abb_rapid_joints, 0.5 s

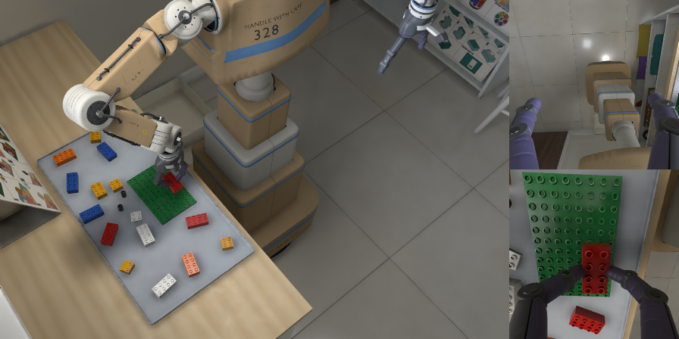R joints 54 79 -121 128 -31 -40 26, 106 -398 63, 0 0 -100, -2 100 0, 24, tips 0 -19 145, 0 22 146. L joints 139 7 -114 82 -83 50 -113, 383 143 497, 0 0 -100, 0 -100 0, 126, tips 0 75 146, 0 -74 147. Torso joints 585. Base. Camera 878 -799 1458, -39 38 -84, 62 78 6
T_ROB_R: MoveAbsJ [54.3,79.2,-121.0,127.9,-31.5,-40.5,26.3], vmax, fine, tool0;
T_ROB_R: g_MoveTo 24.5;
T_ROB_R: Set_thumb [0.0,-19.2,145.2];
T_ROB_R: Set_index [0.0,21.9,146.1];
T_ROB_L: MoveAbsJ [139.2,7.4,-113.6,82.4,-83.4,49.8,-112.6], vmax, fine, tool0;
T_ROB_L: g_MoveTo 126.1;
T_ROB_L: Set_thumb [0.0,74.6,146.0];
T_ROB_L: Set_index [0.0,-74.0,146.5];
Set_torso [585.1];
Set_base [0.0,0.0,0.0];

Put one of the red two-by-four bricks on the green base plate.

T_ROB_R: MoveAbsJ [53.7,79.2,-121.2,127.6,-30.2,-40.4,25.4], vmax, fine, tool0;
T_ROB_R: g_MoveTo 9.5;
T_ROB_R: Set_thumb [0.0,10.6,129.5];
T_ROB_R: Set_index [0.0,-21.6,120.6];
T_ROB_L: MoveAbsJ [139.2,7.5,-113.5,82.6,-83.4,49.6,-112.4], vmax, fine, tool0;
Set_torso [586.0];
Set_base [-0.1,0.0,0.0];
